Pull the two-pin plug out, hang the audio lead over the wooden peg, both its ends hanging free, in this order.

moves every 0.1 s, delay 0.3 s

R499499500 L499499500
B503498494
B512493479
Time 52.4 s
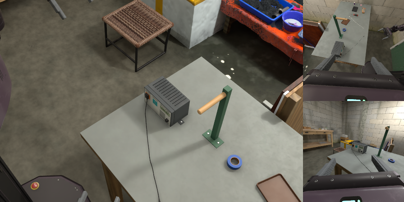C552 R460776364526507596595480476110e394703286 L438686494551573455432503427110e330662524

L500500498 B521487462
B526483452
B526483452
B521487462
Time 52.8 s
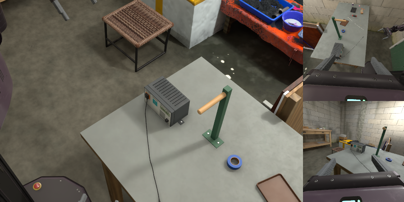C552 R460775356532507594593479470110e391703281 L446686487549573452427503431110e342662523

B511494480
hold
hold
hold
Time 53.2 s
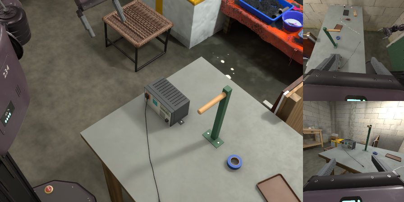C552 R466777336543507590589481459110e386702272 L468687467542574447420503440110e364662519

hold
hold
hold
hold
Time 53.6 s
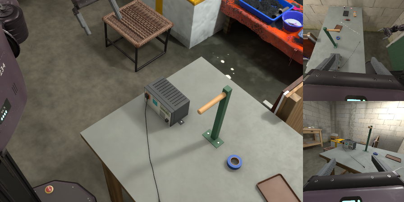C552 R463775339542507590589480460110e386702273 L463686471543573447420503440110e364662519

hold
hold
L502506503500497500497
L510515503499493501492
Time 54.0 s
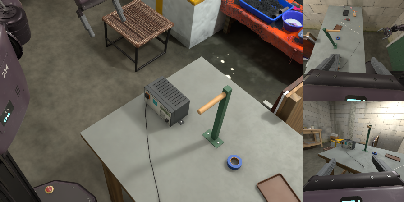C552 R465776338542507590589480460110e386703273 L466687469543573447420503440110e364662519

L516523503499489502500
L520529505499486503486
L521534506499484503500
R499499500 L521537507499482502494
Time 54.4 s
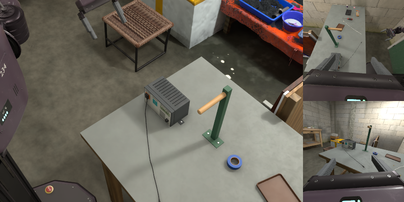C552 R464776338542507590589480460110e386703273 L469692471547574451426501432106e365662519

L520540508499481502500
L520543507499482503494e519502508
L520545507499482503500
L519546508499481502494
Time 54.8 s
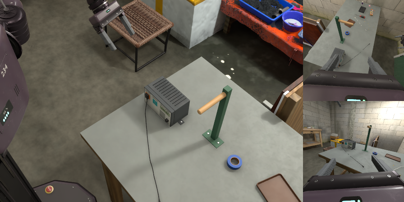C552 R464776338542507590589480460110e386702273 L479709474554575463446497416090e369661521

L515548508499481502500
L513548507500481503494
L510550508500481503500
L507551508500481502494
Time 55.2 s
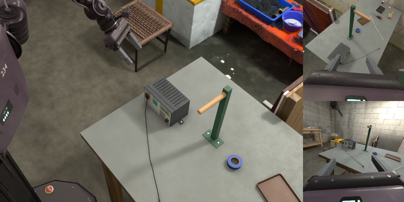C552 R465776338542507590589480460110e386702273 L487727476559577475468493405078e377661524

L502551508501481502500
L497551508501481502495
L493552509502481502500
L490552509502481502494
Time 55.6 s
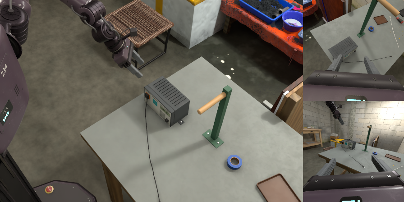C552 R465776338542507590589480460110e386702273 L492750480560580492497492400066e391663526

L489551508502481502500
L491549509502481501495
L494547509502482501500
L497545509501483502496e536525485
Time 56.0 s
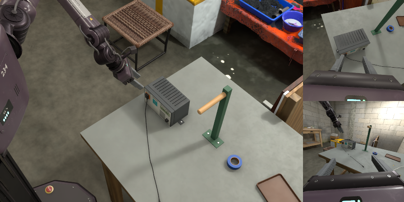C552 R464776338542507590589480460110e386702273 L488776484556582513529496404055e409672524

L500540509501484502500
L504533509501486501500
L502525508501490501500
L503516505500494500500
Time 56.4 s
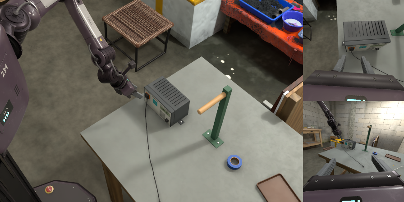C552 R464776338542507590589480460110e386702273 L488796488548583529553499415046e424683518

L501508503500497500500
L499502501500499500497
L499499500500500500497
L500499500500500500497
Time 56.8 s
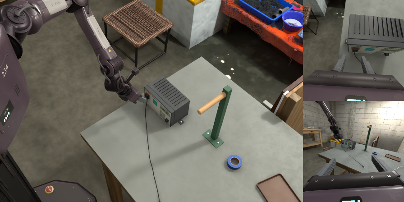C552 R464776338542507590589480460110e386702273 L489804491544583535562500422046e429689514

L500499500500500500497
hold
hold
hold
hold
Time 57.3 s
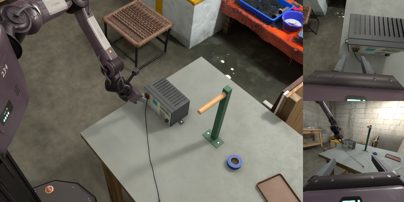C552 R464776338542507590589480460110e386702273 L489804491544583535563500422043e430689514

hold
L499499500
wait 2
L503502502500500500496
L507505504500500500491
L509508506
L510509506500500500489
L508506505
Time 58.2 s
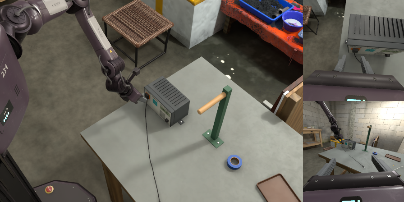C552 R464776338542507590589480460110e386702273 L491805492544583535563500422043e430689514

L505502503
L501500502
hold
hold
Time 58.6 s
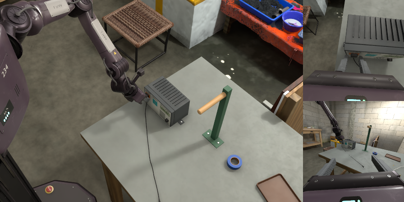C552 R465776338542507590589480460110e386702273 L495808494544583535563500422032e432691512

L499500500500500500468
hold
hold
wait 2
L499499501
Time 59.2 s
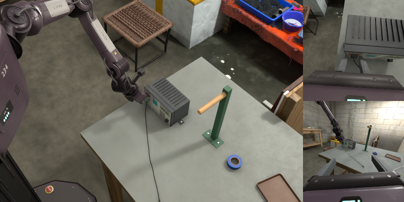C552 R464776338542507590589480460110e386702273 L495809494544583535563500422028e432691512

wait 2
L497499500
L496499498
L493499496
L489499493
L485499489
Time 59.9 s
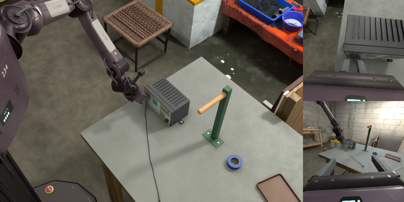C552 R465776338542507590589480460110e386702273 L495809494544583535562500422019e432691512

L481499486
L482499488
L490498493
L496500496
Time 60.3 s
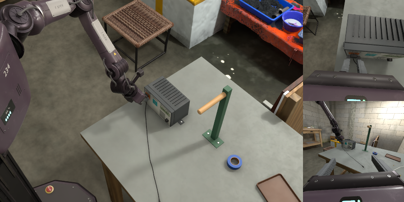C552 R465776338542507590589480460110e386702273 L493809492544583535563500422019e431691512

hold
hold
hold
hold
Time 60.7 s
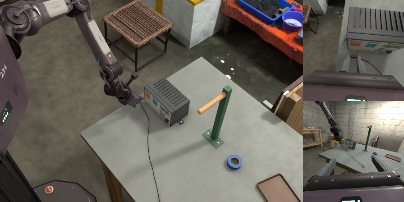C552 R464776338542507590589480460110e386703273 L488808488544583535563500422019e431692512

hold
hold
hold
hold
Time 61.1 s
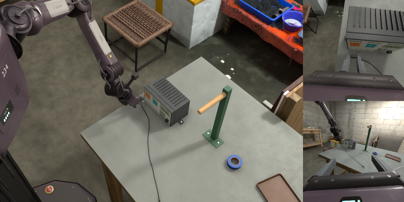C552 R465776338542507590589480460110e386702273 L489809489544583535563500422019e431692512

hold
hold
hold
hold
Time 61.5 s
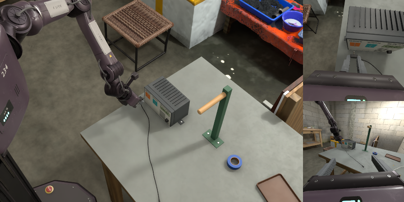C552 R464776338542507590589480460110e386702273 L489809489544583535563500422019e431692512

hold
L503492494500502500500
L506485486500505500500
L510477478500507500500
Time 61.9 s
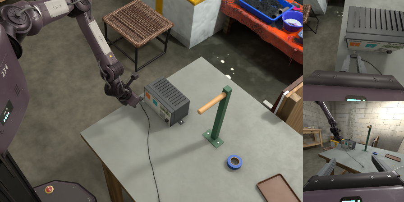C552 R464776338542507590589480460110e386702273 L489809489544583535563500422019e431692512

L513471473500509500500
L516466469500510500500e508490499
L517464467500511501500
L518463466500512501500
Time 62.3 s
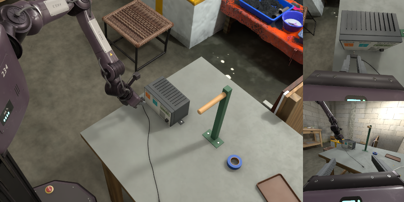C552 R464776338542507590589480460110e386702273 L492801481546583531556500417019e432689513

L517464466500512500500
L517464466499511500500
L518463466499511500500
L518463466500512500500
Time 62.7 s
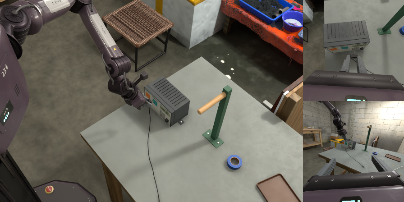C552 R465776338542507590589480460110e386702273 L500785467551583522540500408019e435685512

L518464466500512500500
L519464466500511500500
L520464466500511500500e521491484
L522464467500512499500e520488483
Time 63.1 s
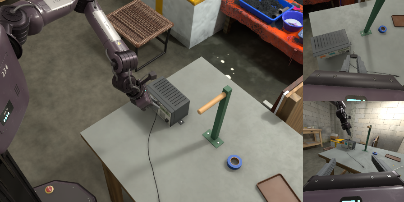C552 R464776338542507590589480460110e386702273 L509769451554583512523500403019e441683508

L523464468500512499500
L524465469500512498500
L526465470500512498500
L529466473500512498500
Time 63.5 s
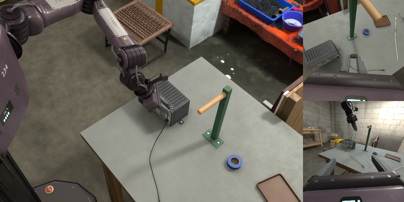C552 R465776338542507590589480460110e386702273 L518753436556583503505500400019e450678501

L532468477499511497500
L536471483499511496500
L539474490499512496500
L540477500499512497500
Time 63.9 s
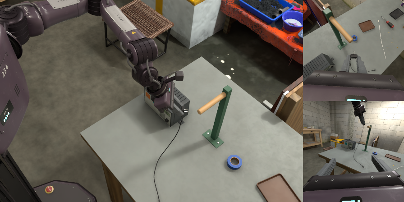C552 R464776338542507590589480460110e386702273 L529740424557582494489501401019e455675495

L539480512499512498500
L534484525499511498500
L527489535499511499500
L515495542500511500500
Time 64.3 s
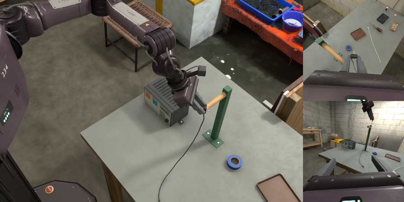C552 R464776338542507590589480460110e386702273 L549727420558579481469500405019e459671490

L503501545501511501500
L490509544501510502500
L481517540501509502500
L478527533501506501500
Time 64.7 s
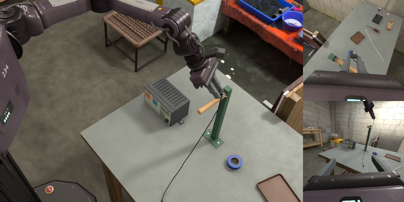C552 R465776338542507590589480460110e386702273 L559724433555579472455500411019e457669493

L479536526501504501500
L484542518500502500500e489512510
L489546511499501499500e493514505
L493549505e497516499
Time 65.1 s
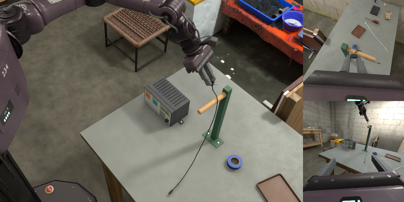C552 R464776338542507590589480460110e386702273 L552734452549580466443500418019e448673504

L495549500499500498500
L496547496498500497500
L496546493498500497500
L498544491498499497500
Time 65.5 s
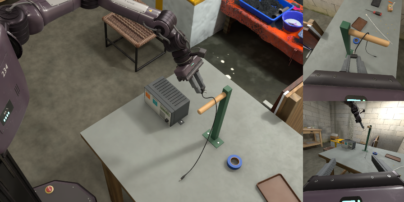C552 R464776338542507590589480460110e386702273 L548752456548580465441500419019e445677506

L500542488498500497500
L502537486498500497500
L503533485499499497500
L504529485499500497500
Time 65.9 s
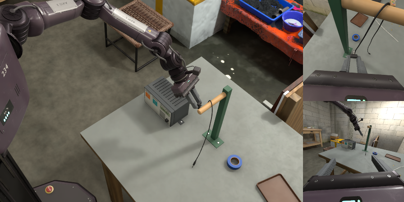C552 R464776338542507590589480460110e386702273 L547775452552577462441499419019e447689500

L504525487498500497500
L503519490
L502513493
L501506496500500499500
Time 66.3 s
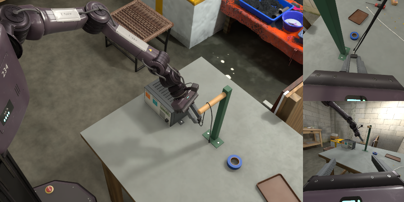C552 R464776338542507590589480460110e386702273 L550790446555573460441500419019e450698492

hold
hold
hold
hold
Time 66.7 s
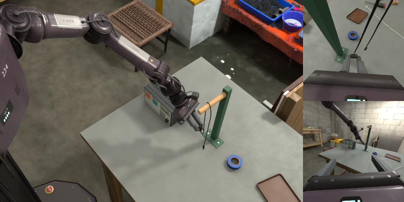C552 R464776338542507590589480460110e386702273 L551795443556572459441500419019e451701488

hold
hold
hold
hold
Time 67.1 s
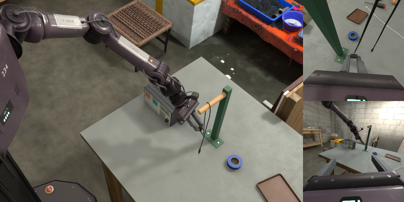C552 R464776338542507590589480460110e386702273 L551795443556572460441500419019e451701488

hold
hold
hold
hold
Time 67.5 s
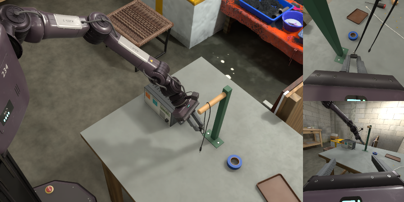C552 R464776338542507590589480460110e386702273 L551795443556572460441500419019e451701488

hold
hold
hold
hold
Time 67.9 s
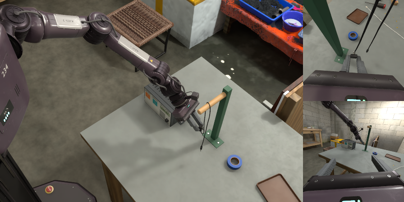C552 R464776338542507590589480460110e386702273 L551795443556572460441500419019e451701488

hold
hold
hold
hold
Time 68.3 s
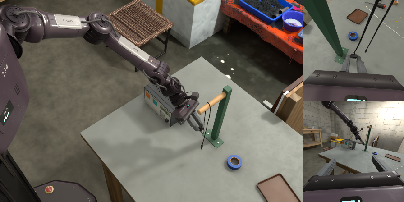C552 R464776338542507590589480460110e386702273 L551795443556572460441500419019e451701488

hold
hold
hold
hold
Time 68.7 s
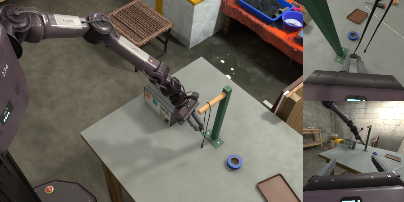C552 R464776338542507590589480460110e386702273 L551795443556572460441500419019e451701488

hold
hold
hold
hold
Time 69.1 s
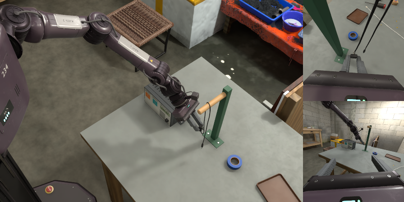C552 R464776338542507590589480460110e386702273 L551795443556572460441500419019e451701488

hold
hold
hold
hold
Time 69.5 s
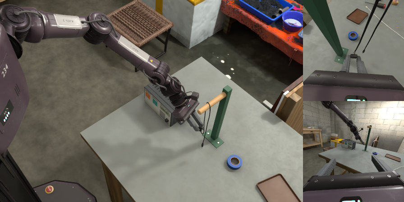C552 R464776338542507590589480460110e386702273 L551795443556572460441500419019e451701488

L498499500500500500517
hold
L499499501
hold
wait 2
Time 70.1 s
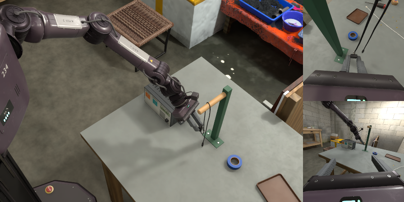C552 R464776338542507590589480460110e386702273 L551795443556572460441500419028e451701488

L498498501
L494494504
L490489508500500500503
L485483513
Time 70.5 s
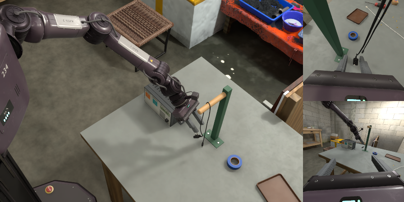C552 R464776338542507590589480460110e386702273 L551795443556572460441500419036e451701488

L480478517500500501516
L475474521502500503500
L472472523503500504526
L472472524504500506500
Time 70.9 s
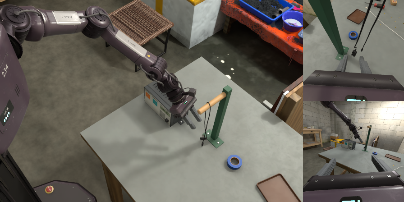C552 R465776338542507590589480460110e386702273 L546790447556572460442500419037e446696499

L474473523504500507514
L479478518504501506500
L484485512503501504500
L491493505
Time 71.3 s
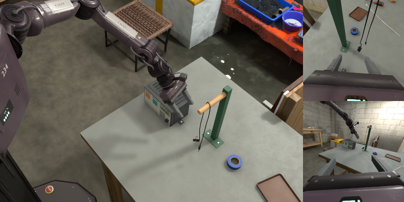C552 R464776338542507590589480460110e386702273 L534778458551578464442500419077e437685511

L497498502500500501500
hold
hold
hold
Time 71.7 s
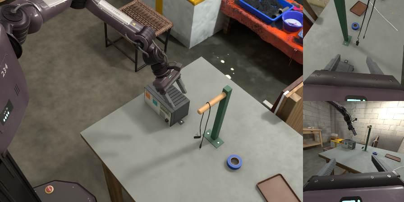C552 R464776338542507590589480460110e386702273 L529772462547582466441500419080e434682513

hold
hold
hold
hold
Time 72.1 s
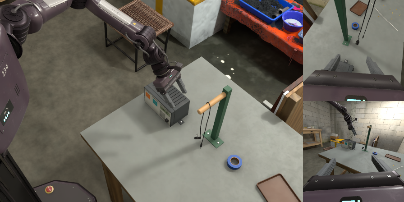C552 R465776338542507590589480460110e386702273 L529772462547582466442500419080e434682513

hold
hold
hold
hold
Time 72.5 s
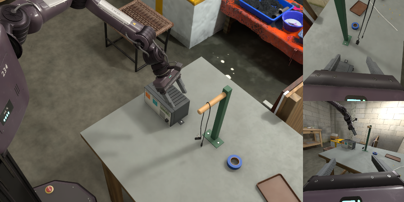C552 R464776338542507590589480460110e386702273 L529772462547582466442500419080e434682513

hold
hold
hold
hold
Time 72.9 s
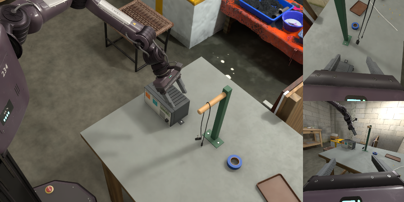C552 R464776338542507590589480460110e386702273 L529772462547582466442500419080e434682513

hold
hold
hold
hold
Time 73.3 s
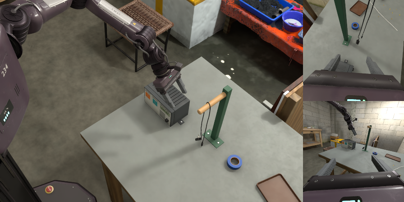C552 R464776338542507590589480460110e386702273 L529772462547582466442500419080e434682513

hold
hold
hold
hold
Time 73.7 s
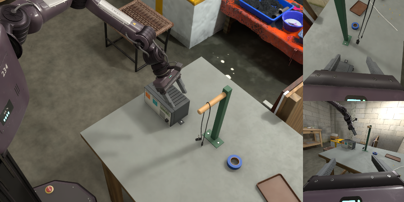C552 R464776338542507590589480460110e386702273 L529772462547582466442500419080e434682513

hold
hold
hold
hold
